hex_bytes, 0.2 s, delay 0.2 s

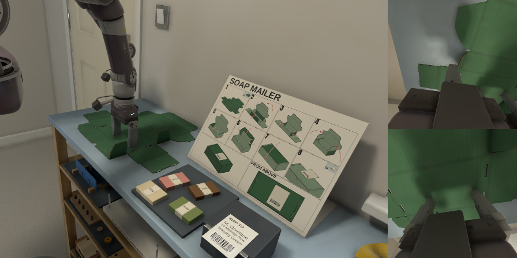R -193 465 842, 0 100 0, 69 0 -73, 94. L -238 426 1038, -1 100 0, 69 0 -73, 0. Base. Camera 479, 5 43 90, 99 -11 0

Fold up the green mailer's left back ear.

800800800800800800000801900880800800800FFF800800800
